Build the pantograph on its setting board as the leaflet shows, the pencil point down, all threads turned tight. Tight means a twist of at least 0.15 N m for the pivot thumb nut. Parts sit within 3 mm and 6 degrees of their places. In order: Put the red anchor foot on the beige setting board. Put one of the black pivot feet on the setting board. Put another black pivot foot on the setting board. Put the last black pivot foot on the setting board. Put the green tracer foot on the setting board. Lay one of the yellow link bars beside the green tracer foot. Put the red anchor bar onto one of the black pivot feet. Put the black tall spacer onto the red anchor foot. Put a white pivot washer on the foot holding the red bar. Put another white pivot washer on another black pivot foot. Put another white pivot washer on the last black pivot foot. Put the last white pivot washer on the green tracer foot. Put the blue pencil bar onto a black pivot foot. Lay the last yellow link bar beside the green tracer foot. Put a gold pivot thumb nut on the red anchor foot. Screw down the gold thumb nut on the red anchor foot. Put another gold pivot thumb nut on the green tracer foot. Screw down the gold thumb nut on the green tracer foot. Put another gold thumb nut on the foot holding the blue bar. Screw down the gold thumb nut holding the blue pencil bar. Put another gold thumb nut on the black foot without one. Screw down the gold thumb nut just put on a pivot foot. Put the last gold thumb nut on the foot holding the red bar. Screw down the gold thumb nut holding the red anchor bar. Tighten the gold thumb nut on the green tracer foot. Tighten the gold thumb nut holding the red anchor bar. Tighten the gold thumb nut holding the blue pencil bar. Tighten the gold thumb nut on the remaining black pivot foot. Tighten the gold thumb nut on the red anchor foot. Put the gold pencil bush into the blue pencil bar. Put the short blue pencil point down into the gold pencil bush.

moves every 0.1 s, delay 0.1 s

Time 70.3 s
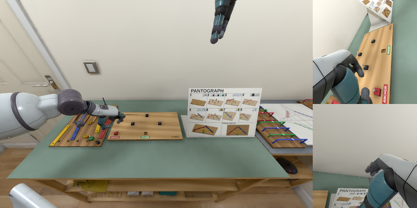C539 R552509359500600500545500589119t521486652i530630654m506630655e626498272 L432619348496600506417500444019t524469633i526414635m509445592e328552258

L451502488497520499500
L448503487496522499500e496508468
L446508486496522500500e498509474
L448512487496522500500e499509481
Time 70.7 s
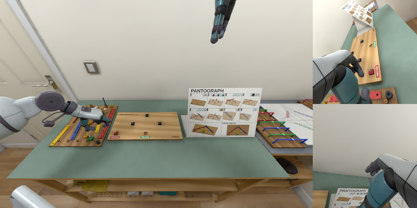C539 R552509359500600500545500589119t521486652i530630654m506630655e626498272 L412620343499600504405500469019t524469633i526414635m509445592e326555243

L461518491497517500500e500505492
L476520495497510501500e500501500
L490516498498504502500
L497506500
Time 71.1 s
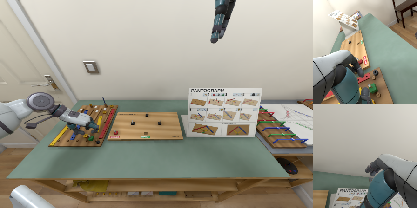C539 R552509359500600500545500589119t521486652i530630654m506630655e626497272 L401627340500600502401500485019t524469633i526414635m509445592e326557240

hold
hold
hold
L501511498500498499500
